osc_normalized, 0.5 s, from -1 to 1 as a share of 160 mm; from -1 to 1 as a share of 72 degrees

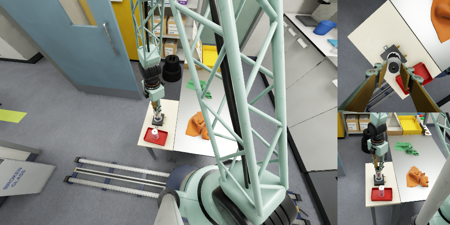R 483 379 186, 0 0 -100, -72 -69 0, 42. Camera 48 221 870, 52 8 -85, 15 -99 0

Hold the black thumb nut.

[0.002, 0.002, 0.005, 0.000, 0.000, 0.621, 0.53]
